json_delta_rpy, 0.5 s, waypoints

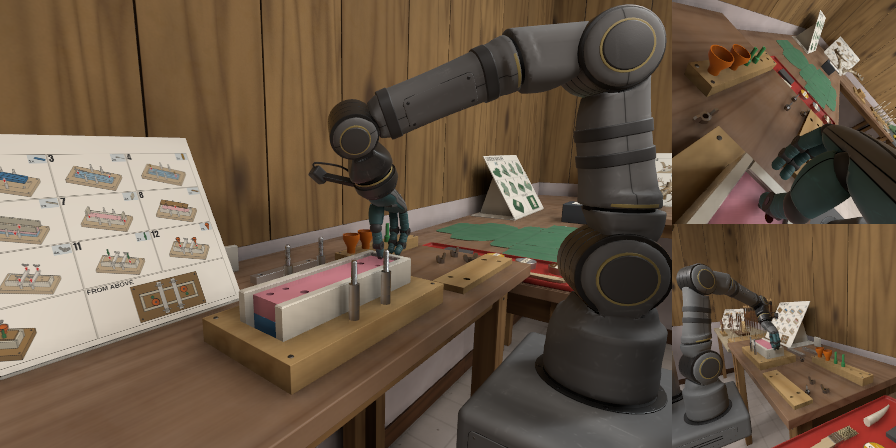R 349 85 80, 1 0 -100, -1 -100 0, 24, tips 13 21 104, 20 58 106, 6 58 105. Base. Camera -6 598 238, 66 -73 -18, -74 -67 -1

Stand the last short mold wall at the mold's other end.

{"arm": {"position": {"x": 31.4, "y": 10.4, "z": 59.8}, "rotation": {"roll": 2.7, "pitch": -1.1, "yaw": 16.9}, "thumb": {"thumb_x": 0.1, "thumb_y": 0.0, "thumb_z": 0.0}, "index": {"index_x": 0.0, "index_y": -0.4, "index_z": 0.0}, "middle": {"middle_x": 0.0, "middle_y": -0.4, "middle_z": 0.0}}, "base": {"forward": 0.0, "left": -0.1, "turn_left": 0.0}}
